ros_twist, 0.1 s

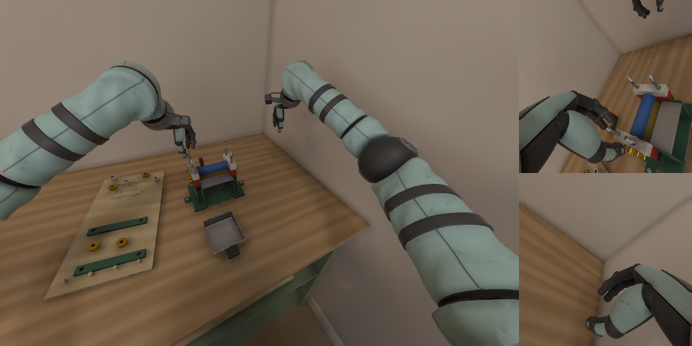R 737 -246 208, 0 0 -100, 99 -12 0, 32, tips 13 17 104, 20 62 105, 5 62 105. L 622 57 215, 2 -4 -100, -96 28 -3, 30, tips 12 -18 105, 20 -61 105, 5 -61 105. Base. Camera 176 -23 476, 75 -22 -63, -24 -97 4

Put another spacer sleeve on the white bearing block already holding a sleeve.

right_twist: {linear: {x: 0.000, y: -0.004, z: -0.001}, angular: {x: 0.00, y: 0.00, z: 0.00}}
right_gripper: {position: 0.033}
right_thumb: {thumb_x: 0.000, thumb_y: 0.000, thumb_z: 0.000}
right_index: {index_x: 0.000, index_y: 0.000, index_z: 0.000}
right_middle: {middle_x: 0.000, middle_y: 0.000, middle_z: 0.000}
left_twist: {linear: {x: 0.000, y: 0.000, z: 0.000}, angular: {x: 0.00, y: 0.00, z: 0.00}}
left_gripper: {position: 0.030}
left_thumb: {thumb_x: 0.000, thumb_y: 0.000, thumb_z: 0.000}
left_index: {index_x: 0.000, index_y: 0.000, index_z: 0.000}
left_middle: {middle_x: 0.000, middle_y: 0.000, middle_z: 0.000}
cmd_vel: {linear: {x: 0.000, y: 0.006}, angular: {z: 0.01}}
